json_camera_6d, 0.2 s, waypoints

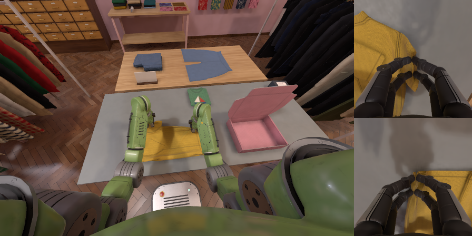R 121 66 827, -2 40 92, 13 91 -40, 0, tips 18 -2 147, 18 14 147, -18 9 147, -18 -7 148. L -180 34 800, -3 39 92, -13 -91 39, 0, tips 19 4 147, 18 -11 147, -18 -8 147, -18 8 147. Base. Camera 766, 0 -56 -83
{"right": {"position": [0.121, 0.066, 0.827], "rotation": [0.991, -0.107, 0.074, 0.128, 0.909, -0.397], "gripper": 0.000, "thumb": [0.018, -0.002, 0.147], "index": [0.018, 0.014, 0.147], "middle": [-0.018, 0.009, 0.147], "ring": [-0.018, -0.007, 0.148]}, "left": {"position": [-0.180, 0.034, 0.800], "rotation": [-0.991, 0.108, -0.074, -0.129, -0.913, 0.387], "gripper": 0.000, "thumb": [0.019, 0.004, 0.147], "index": [0.018, -0.011, 0.147], "middle": [-0.018, -0.008, 0.147], "ring": [-0.018, 0.008, 0.147]}, "base": [0.000, 0.000, 0.000]}

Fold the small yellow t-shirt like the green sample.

{"right": {"position": [0.122, 0.070, 0.816], "rotation": [0.991, -0.109, 0.071, 0.127, 0.938, -0.321], "gripper": 0.001, "thumb": [0.018, 0.034, 0.119], "index": [0.018, -0.037, 0.107], "middle": [-0.018, -0.040, 0.105], "ring": [-0.018, 0.042, 0.104]}, "left": {"position": [-0.176, 0.051, 0.769], "rotation": [-0.991, 0.111, -0.070, -0.129, -0.926, 0.356], "gripper": 0.000, "thumb": [0.019, -0.032, 0.119], "index": [0.018, 0.038, 0.106], "middle": [-0.018, 0.041, 0.105], "ring": [-0.018, -0.040, 0.105]}, "base": [0.000, 0.001, 0.000]}
